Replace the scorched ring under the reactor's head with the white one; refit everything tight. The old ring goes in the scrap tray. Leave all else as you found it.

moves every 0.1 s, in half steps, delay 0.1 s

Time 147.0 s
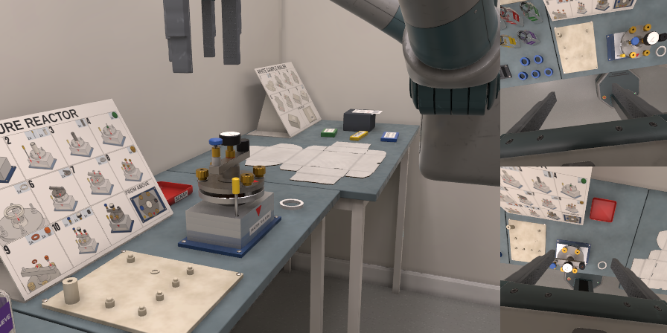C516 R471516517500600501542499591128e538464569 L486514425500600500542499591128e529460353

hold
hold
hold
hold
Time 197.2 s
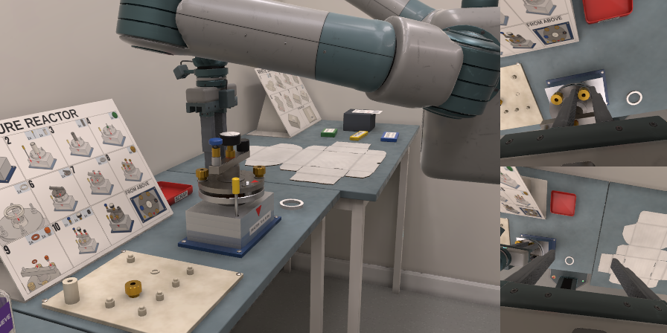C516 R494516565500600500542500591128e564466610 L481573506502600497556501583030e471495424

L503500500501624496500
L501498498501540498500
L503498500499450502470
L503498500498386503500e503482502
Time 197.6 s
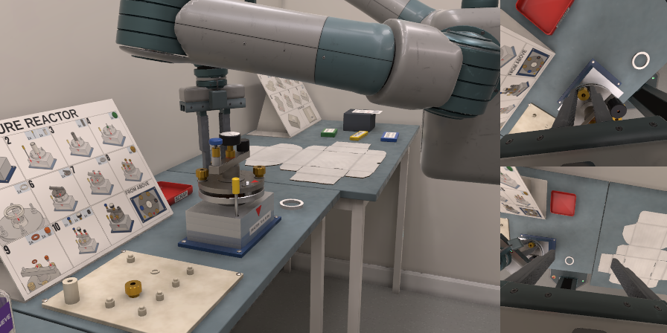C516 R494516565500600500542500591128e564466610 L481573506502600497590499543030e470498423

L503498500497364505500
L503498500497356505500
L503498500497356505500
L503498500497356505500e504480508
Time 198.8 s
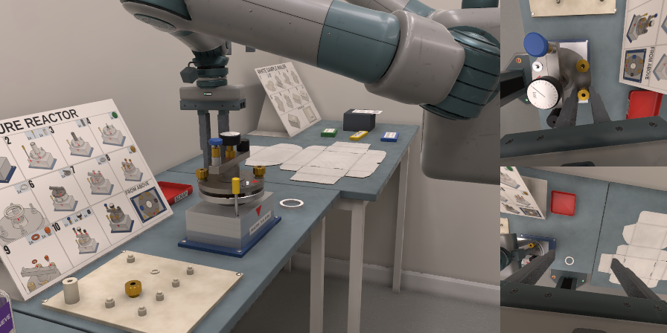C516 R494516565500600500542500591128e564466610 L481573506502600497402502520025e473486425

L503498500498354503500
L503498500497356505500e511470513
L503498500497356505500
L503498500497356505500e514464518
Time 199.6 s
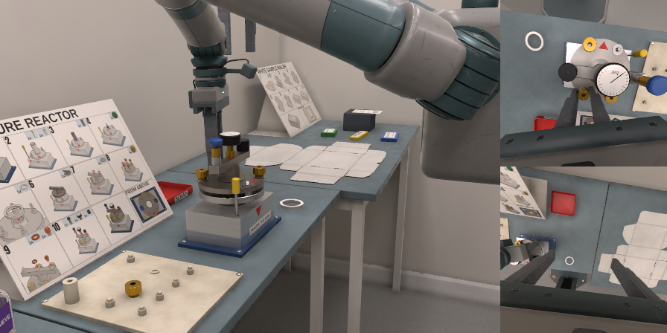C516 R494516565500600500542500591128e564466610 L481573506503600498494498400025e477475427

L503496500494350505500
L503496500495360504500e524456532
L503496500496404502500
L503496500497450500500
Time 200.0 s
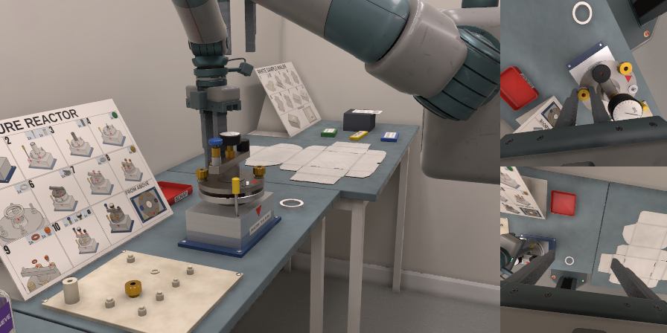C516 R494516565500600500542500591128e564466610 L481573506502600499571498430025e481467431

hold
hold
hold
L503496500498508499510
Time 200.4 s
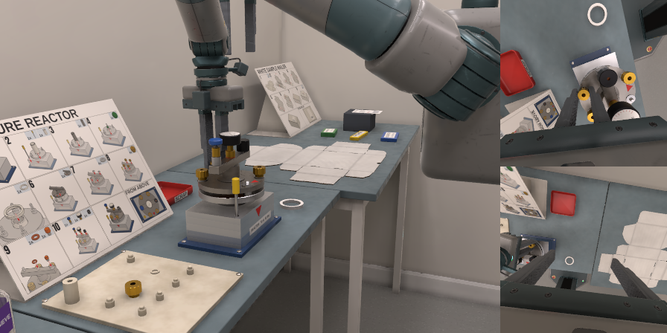C516 R494516565500600500542500591128e564466610 L481573506502600498580498440025e482465432

L503498500498550499505
L503498500500598497500
L503500500501634496500
L501500498501646496500
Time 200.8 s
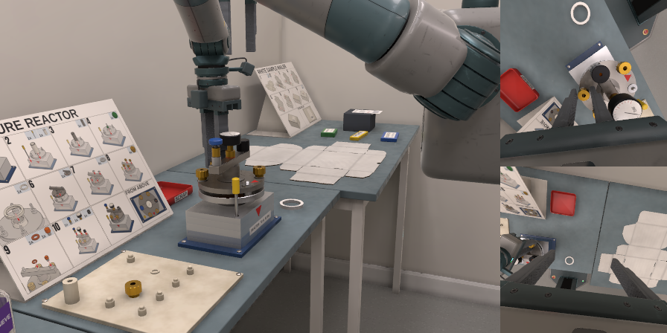C516 R494516565500600500542500591128e564466610 L481573506502600498555497416030e481467431

L501498498502648497500e478546486
L501498498503646495500
L503498500503646495500
L503500500503644495500e484538491
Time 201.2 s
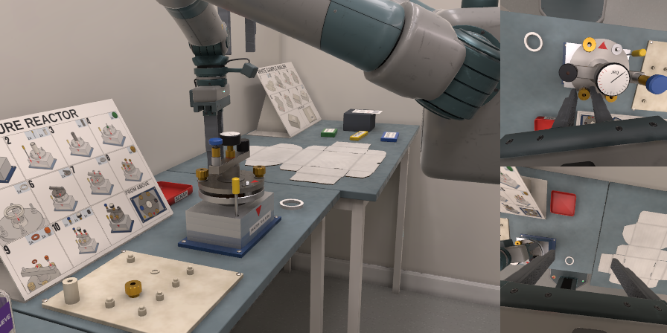C516 R494516565500600500542500591128e564466610 L481573506502600497472498404030e477475428

L501498498502644497500
L501498498502644497500
L503498500502644497500
L503500500503644495500e489534495
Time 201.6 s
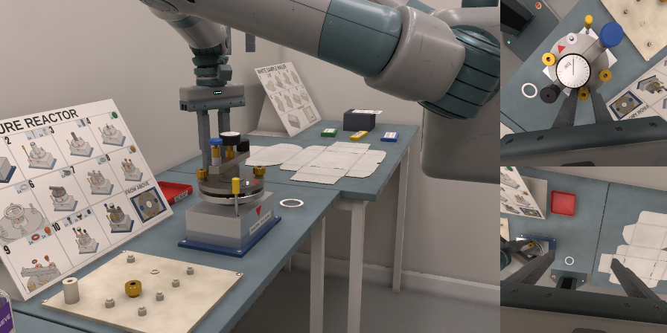C516 R494516565500600500542500591128e564466610 L481573506502600497409500458030e475481426

L503500500503646495500
L501498498503646495500
L503498500502644497500e491530499
L501498498502644497500
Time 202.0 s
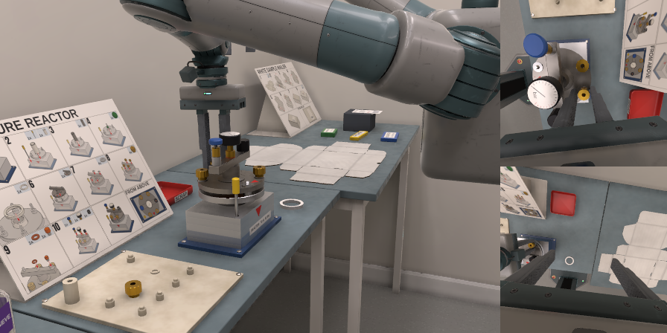C516 R494516565500600500542500591128e564466610 L481573506502600497409503542030e473486425

L503498500502644497500
L503498500503644495500e493528500
L502498501503644495500
L500498500502644497500
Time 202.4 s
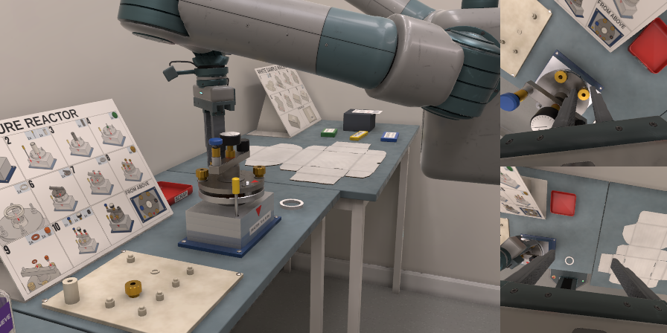C516 R494516565500600500542500591128e564466610 L481573506502600497472503596030e472491424

L501500498502646497500e493526503
L503500500502646497500
L503498500502644497500
L503498500502644497500e496520502
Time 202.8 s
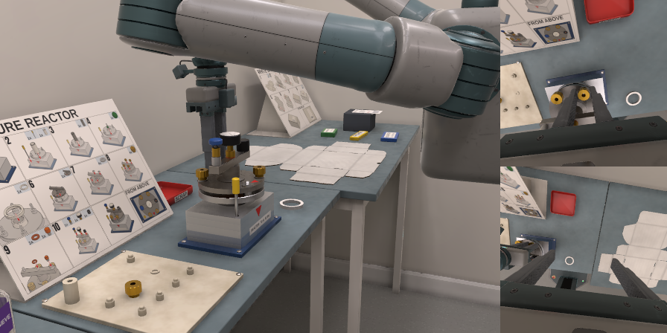C516 R494516565500600500542500591128e564466610 L481573506502600497554501584030e471495424

L503498500502628497500
L503498500501550498500
L503498500499460502470
L501498498498392503500e503486507
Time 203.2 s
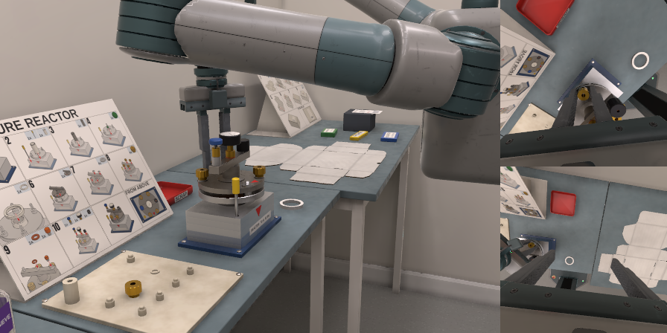C516 R494516565500600500542500591128e564466610 L481573506502600497592499539030e470498423

L503498500497364505500
L503498500497356505500e504478508
L503498500497356505500
L503498500497356505500e505474506
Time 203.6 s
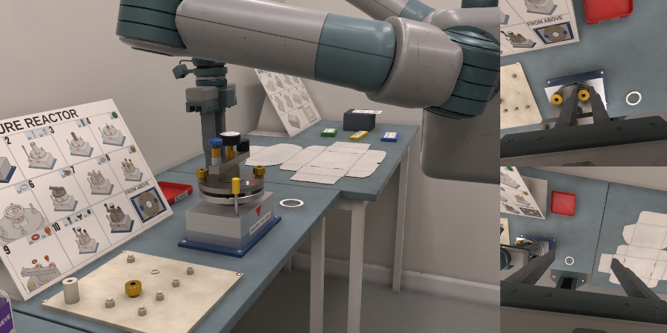C516 R494516565500600500542500591128e564466610 L481573506502600498536501593024e471495423

L503498500497356505500
L503498500495354504500
L503498500495354504500e507474515
L503498500493354503500
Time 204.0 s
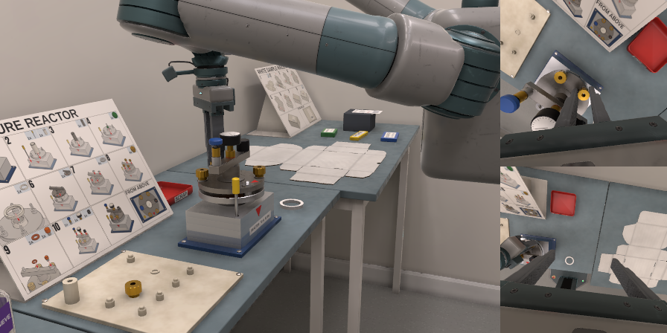C516 R494516565500600500542500591128e564466610 L481573506502600499453502588024e472491423

L503498500493356503500
L503498500495356504500e508472513
L503498500496356502500
L503498500496354502500
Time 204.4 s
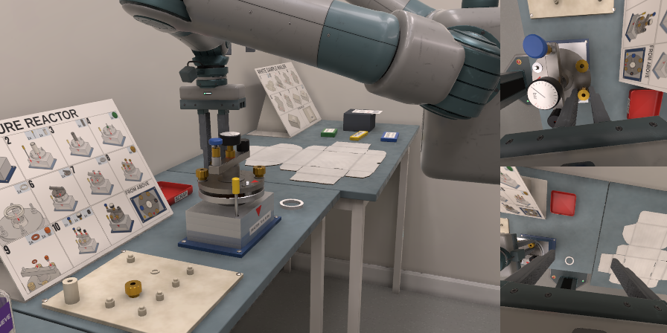C516 R494516565500600500542500591128e564466610 L481573506502600498403502522024e473487425

L503498500498354503500e511470513
L503498500497356505500
L503498500497356505500
L503498500497356505500e511468515
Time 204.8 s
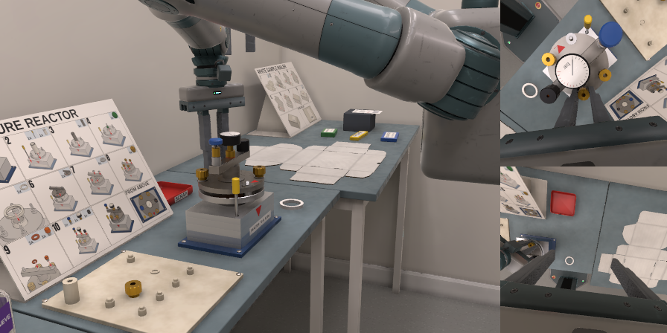C516 R494516565500600500542500591128e564466610 L481573506502600497419500441024e475481426

L503498500497354505500
L503498500497354505500e515462520
L503498500494354505500
L503498500494352505500
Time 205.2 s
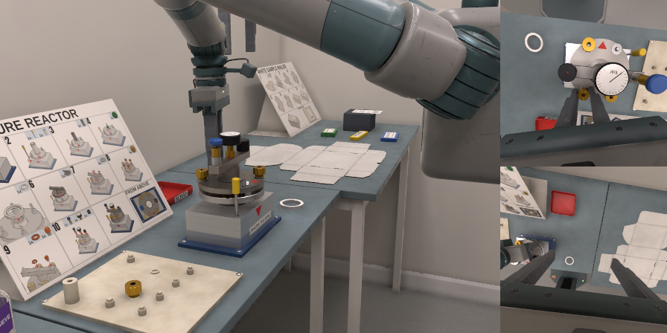C516 R494516565500600500542500591128e564466610 L481573506503600498492499400024e477475427

L503498500494350505500e522456531
L503498500495356504500
L503498500495398504500
L503498500494446501500
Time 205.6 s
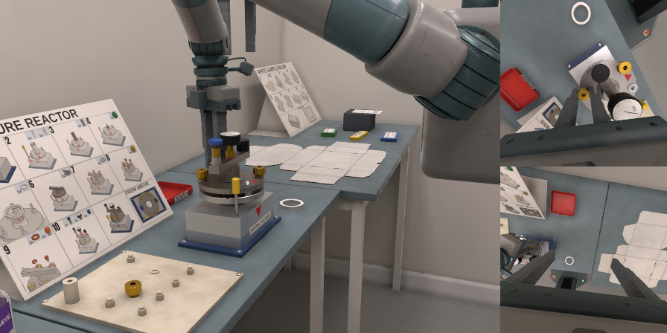C516 R494516565500600500542500591128e564466610 L481573506502600499570498429024e481468430

hold
L503498500498496499500
hold
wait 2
L503498500500550497510
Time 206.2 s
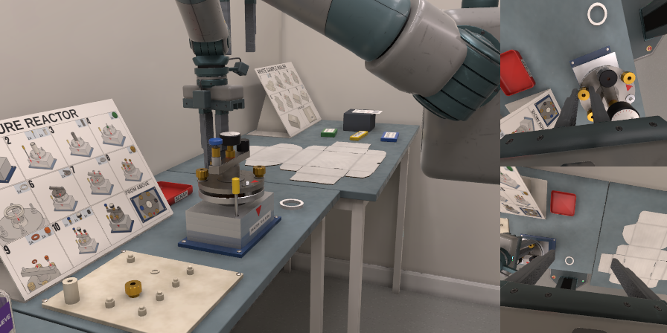C516 R494516565500600500542500591128e564466610 L481573506501600498580498440024e482465432

L503498500501600496505
L503498500502638494500e476546485
L501498498502648494500
L501498498502648497500
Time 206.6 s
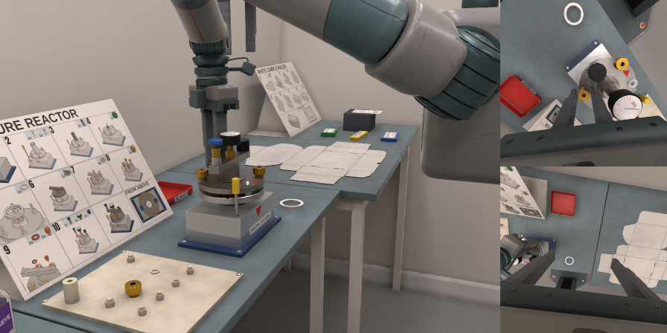C516 R494516565500600500542500591128e564466610 L481573506502600497546497411029e479470430

L503498500502646497500
L503498500502646497500e483542490
L503500500503644495500
L501498498503644495500e486536492
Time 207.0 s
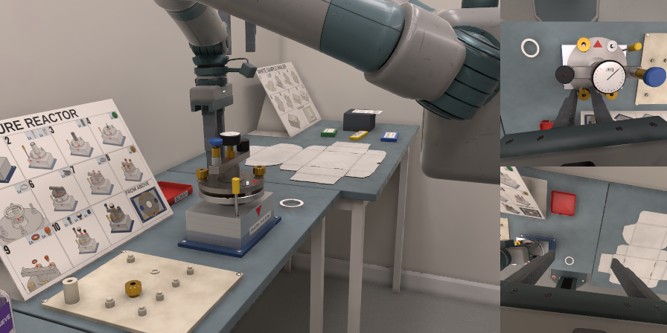C516 R494516565500600500542500591128e564466610 L481573506502600497462498408029e476477428

L501500498503644495500
L503498500503644495500
L503500500502646497500e488534496
L503498500502646497500
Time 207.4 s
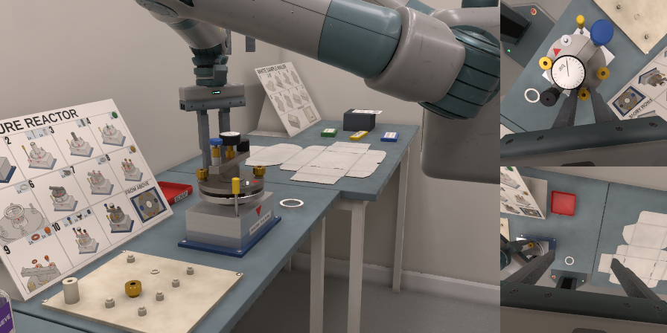C516 R494516565500600500542500591128e564466610 L481573506502600497405501468029e474483426

L503498500502644497500
L503498500503644495500e491532499
L501498498503644495500
L501498498503644495500
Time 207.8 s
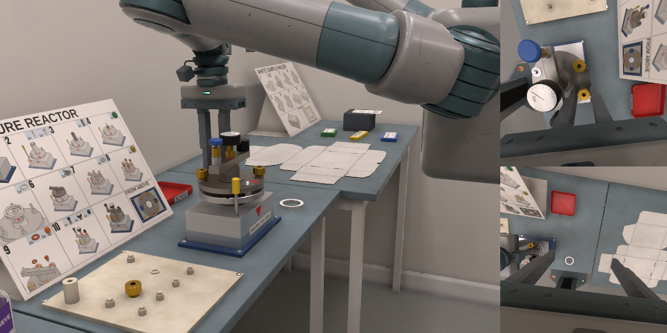C516 R494516565500600500542500591128e564466610 L481573506502600497414503551029e472488425

L501498498502644497500e493526500
L502500501502644497500
L503500500502646497500
L503498500502646497500e495524504
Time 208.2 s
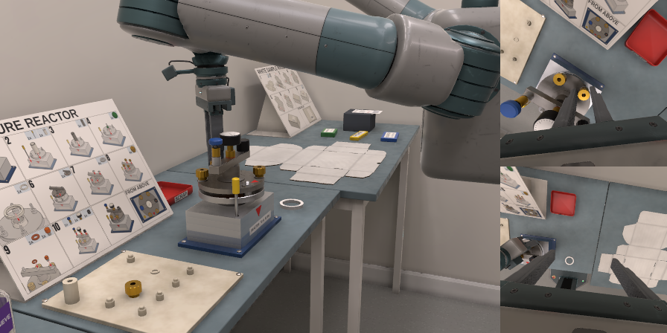C516 R494516565500600500542500591128e564466610 L481573505502600497482503598029e471492424

L501498498502644497500
L500498500502644497500
L503498500502644497500e496520502
L503498500502630497500
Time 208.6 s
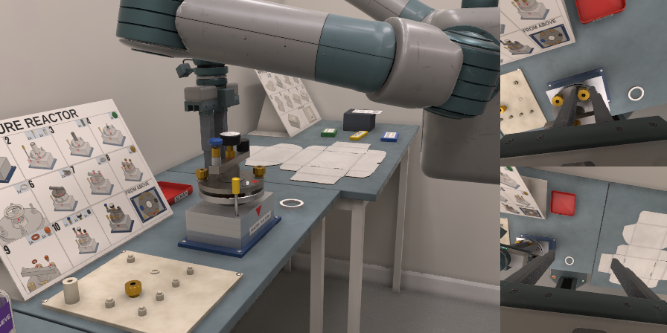C516 R494516565500600500542500591128e564466610 L481573506502600497563501578029e470496423

L503498500501550498500
L503498500499458502471
L503498500498390503500e503484507
L503498500497364505500
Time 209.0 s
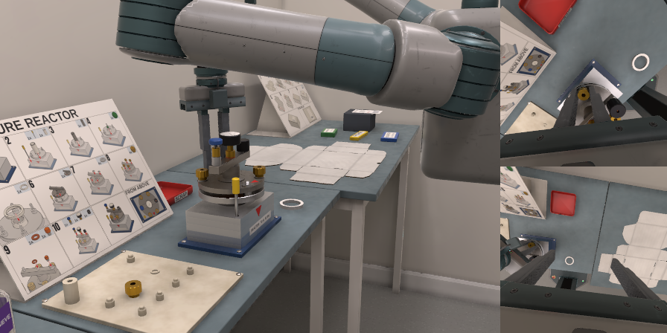C516 R494516565500600500542500591128e564466610 L481573506502600497591499542026e470498423

L503498500497358505500
L503498500497356505500e504480508
L503498500497356505500
L503498500495354504500e506472512
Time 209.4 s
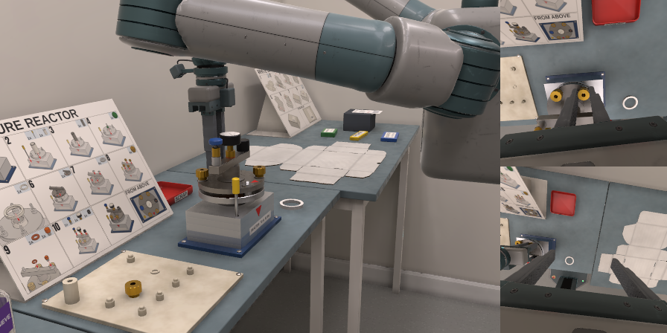C516 R494516565500600500542500591128e564466610 L481573506502600498526501597024e471495423

L503498500495354504500
L503498500495354504500
L503498500495356504500e507474515
L503498500495356504500
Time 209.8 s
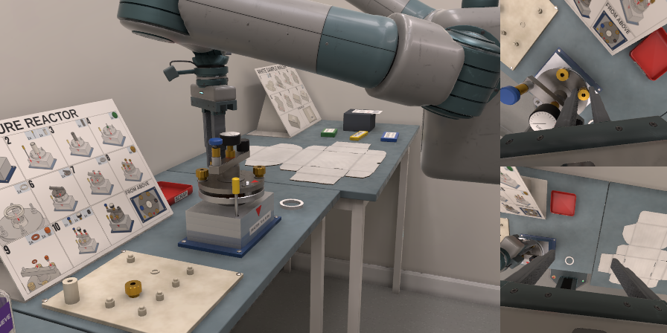C516 R494516565500600500542500591128e564466610 L481573506502600498443502582024e472490424

L503498500496356502500e508472513
L503498500496356502500
L503498500496356502500
L503498500497354505500e509470511
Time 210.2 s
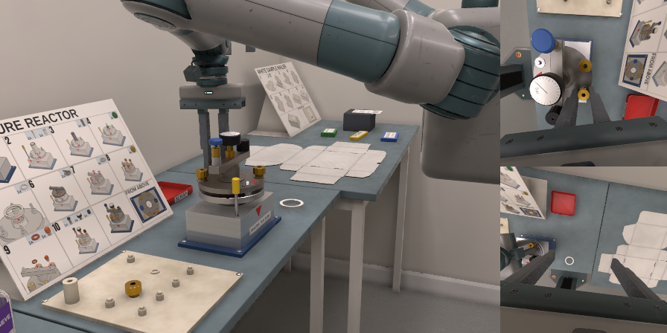C516 R494516565500600500542500591128e564466610 L481573506502600498401502512024e473485425

L503498500497354505500
L503498500497354505500e512464514
L503498500497356505500
L503498500497356505500
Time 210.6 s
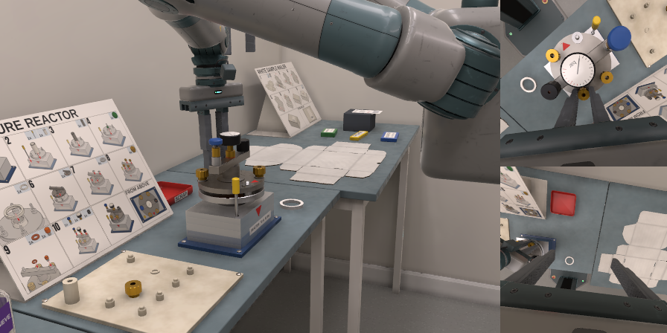C516 R494516565500600500542500591128e564466610 L481573506502600498426500432024e475480426

L503498500494356505500e515464520
L503498500494354505500
L503498500494350505500
L503498500494348505500e522454528
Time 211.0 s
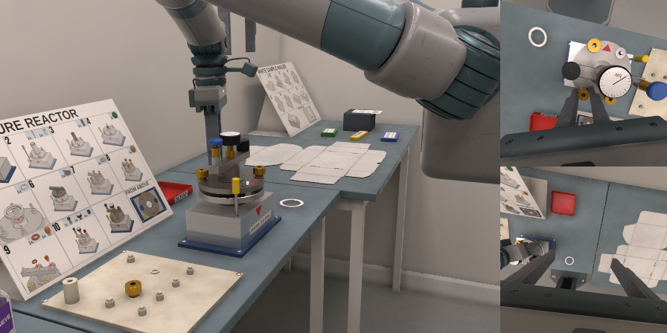C516 R494516565500600500542500591128e564466610 L481573506503600498492499400024e477474428

L503498500495356504500
L503498500496398502500
hold
L503498500497482500500
